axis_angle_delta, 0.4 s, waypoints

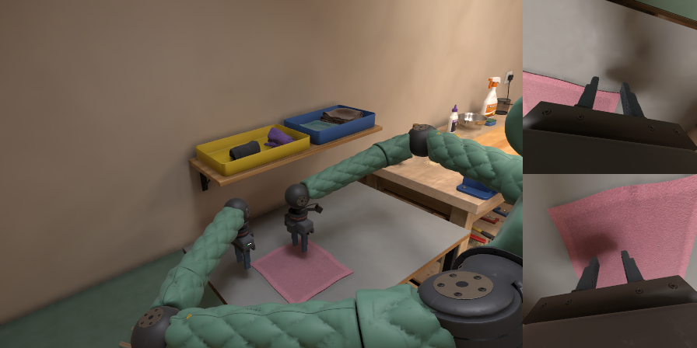R 745 7 55, -4 0 -100, -100 -1 4, 40. L 794 225 61, -4 0 -100, 100 0 -4, 40. Camera -49 678 856, 75 -50 -43, -57 -82 -6

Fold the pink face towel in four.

right position: 3.0 -2.6 0.4; rotation: -0.52 0.77 -0.37 0.4
left position: 0.5 -2.0 -0.2; rotation: 0.04 0.90 -0.44 0.1
